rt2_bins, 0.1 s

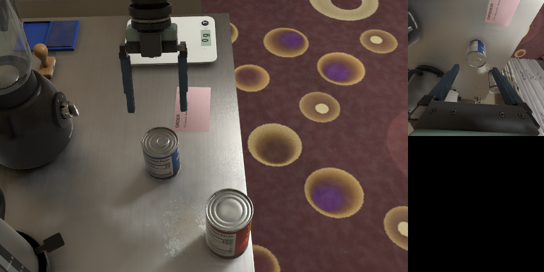R 199 -357 147, 42 0 -91, 0 100 0, 80. Camera 735 -284 740, -62 1 -79, 3 100 -1

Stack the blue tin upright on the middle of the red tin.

0 130 127 120 128 128 128 0
